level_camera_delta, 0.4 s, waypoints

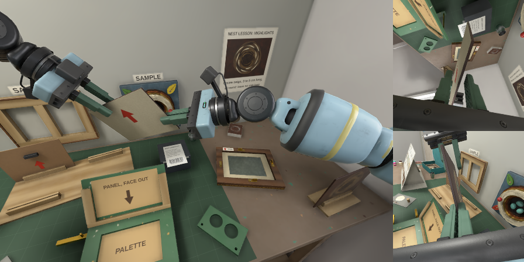R -74 209 343, -93 28 22, 13 -31 94, 3. L -214 182 353, 67 73 14, 14 -30 94, 23. Base. Camera 524, 0 59 81, 100 0 0

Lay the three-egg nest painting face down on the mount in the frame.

R578500518464526497498 L436480503495492510511 B500500500
